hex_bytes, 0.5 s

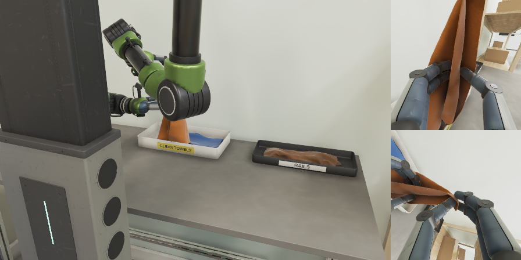R -100 227 1151, 62 30 72, 15 -95 26, 0, tips 0 -6 146, 12 6 148, -12 4 147. L -93 353 1170, 98 -4 22, 22 0 -98, 13, tips 0 16 146, 12 -14 146, -12 -15 147. Base. Camera 566, 0 37 93, 100 0 0

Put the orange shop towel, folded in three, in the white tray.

800800800800800800FFF80080080080080080080080080076280481D82E7C07FAE43800800800800800800800800800800800800
